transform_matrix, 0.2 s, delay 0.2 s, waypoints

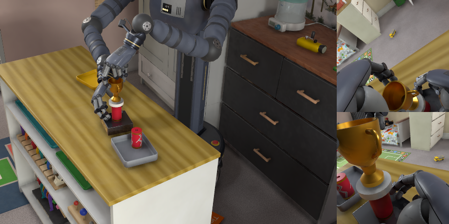R 697 96 52, 17 71 -68, 99 -14 9, 53, tips 15 13 124, 24 81 125, 6 81 125, -10 40 66, -22 39 60. L 699 114 195, 0 0 -100, -94 34 0, 50, tips 16 -16 124, 24 -81 126, 6 -81 125, -10 -43 56, -22 -42 51. Camera 1821 978 960, -73 -42 -53, -52 85 4
right matrix: 0.035 0.986 0.166 0.697 0.687 -0.144 0.712 0.096 0.726 0.089 -0.682 0.052; gripper: 0.053; thumb: 0.015 0.013 0.124; index: 0.024 0.081 0.125; middle: 0.006 0.081 0.125; ring: -0.010 0.040 0.066; little: -0.022 0.039 0.060
left matrix: -0.340 -0.940 0.003 0.699 -0.940 0.340 0.000 0.114 -0.001 -0.003 -1.000 0.195; gripper: 0.050; thumb: 0.016 -0.016 0.124; index: 0.024 -0.081 0.126; middle: 0.006 -0.081 0.125; ring: -0.010 -0.043 0.056; little: -0.022 -0.042 0.051

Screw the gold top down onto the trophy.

right matrix: 0.047 0.988 0.151 0.695 0.697 -0.140 0.704 0.096 0.716 0.072 -0.694 0.040; gripper: 0.056; thumb: 0.009 0.008 0.124; middle: 0.005 0.078 0.125; little: -0.021 0.039 0.059
left matrix: -0.338 -0.941 0.003 0.712 -0.941 0.338 -0.003 0.123 0.002 -0.004 -1.000 0.195; gripper: 0.083; thumb: 0.016 0.003 0.124; index: 0.024 -0.097 0.126; middle: 0.007 -0.098 0.125; ring: -0.010 -0.041 0.059; little: -0.021 -0.039 0.055
